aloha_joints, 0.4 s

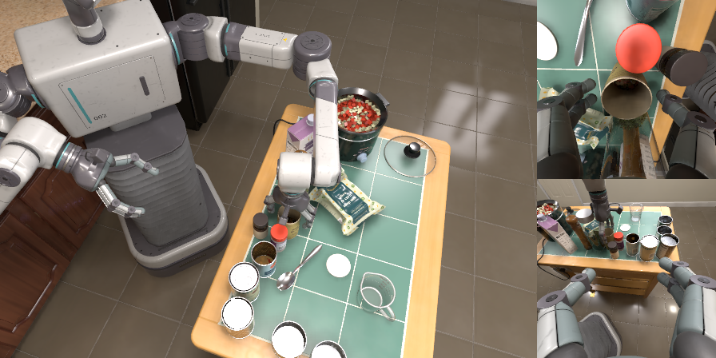R joints 62 38 -28 128 -110 81 -76, 479 -27 288, 49 66 -57, 80 -61 -2, 88, tips 0 -53 145, 12 52 147, -12 52 147. L joints 104 51 -94 83 -88 92 -106, 598 288 93, -3 3 -100, -74 -67 0, 84, tips 0 51 146, 12 -50 146, -12 -50 146. Torso joints 216. Camera 978 16 999, -47 26 -84, 46 89 1
[1.807, 0.894, -1.642, 1.449, -1.538, 1.603, -1.853, 0.67, 0.000, 0.051, 0.146, 0.012, -0.050, 0.146, -0.012, -0.050, 0.146, 1.089, 0.665, -0.496, 2.227, -1.915, 1.416, -1.324, 0.70, 0.000, -0.053, 0.145, 0.012, 0.052, 0.147, -0.012, 0.052, 0.147, 0.216]

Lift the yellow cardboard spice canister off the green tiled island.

[1.803, 0.895, -1.644, 1.450, -1.540, 1.600, -1.851, 0.61, 0.000, 0.046, 0.146, 0.012, -0.044, 0.146, -0.012, -0.044, 0.146, 1.089, 0.665, -0.496, 2.227, -1.915, 1.416, -1.324, 0.70, 0.000, -0.053, 0.146, 0.012, 0.052, 0.147, -0.012, 0.052, 0.147, 0.216]
